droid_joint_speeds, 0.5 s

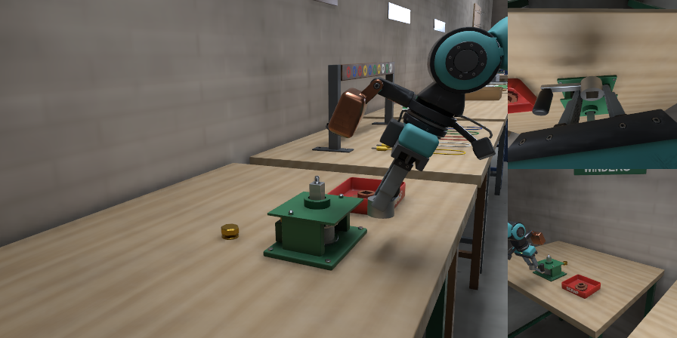R joints 10 -16 118 0 51 1, 581 -95 98, 44 -8 -89, 19 98 1, 39. Camera 678 568 302, 15 -96 -23, -99 -14 -5

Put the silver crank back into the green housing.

[0.06, 0.24, -0.44, 0.01, 0.20, -0.05, 0.74]
